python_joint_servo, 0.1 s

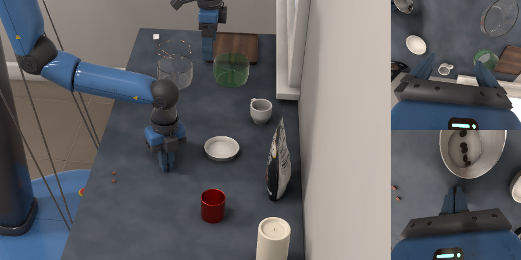R joints 5 3 80 0 -83 54, 446 -250 772, 0 0 -100, 86 51 0, 7. L joints -24 25 87 0 -112 24, 533 18 977, 0 0 -100, 0 100 0, 94. Torso joints 766. Camera 650 -1522 1882, -8 79 -61, 100 10 0
right.servo_j([0.094, 0.056, 1.396, 0.000, -1.453, 0.939])
right.gripper.move(0.007)
left.servo_j([-0.413, 0.434, 1.520, 0.000, -1.954, 0.413])
left.gripper.move(0.094)
torso.move(0.766)

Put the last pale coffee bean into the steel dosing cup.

right.servo_j([0.095, 0.054, 1.395, -0.001, -1.451, 0.938])
right.gripper.move(0.004)
